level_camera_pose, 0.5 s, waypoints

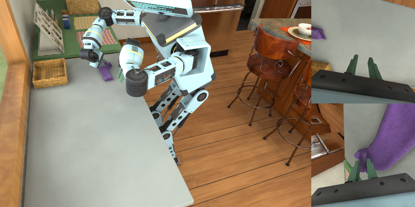R -316 902 1461, 38 68 63, -35 74 -58, 20. L -158 782 1112, -32 94 -10, 31 0 -95, 30. Base. Camera 1741, 4 65 76, 100 -5 0
R421725615538568563465574442020 L461696528468594490531500405030 B500500500

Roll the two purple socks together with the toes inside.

R420725612524588540455547424024
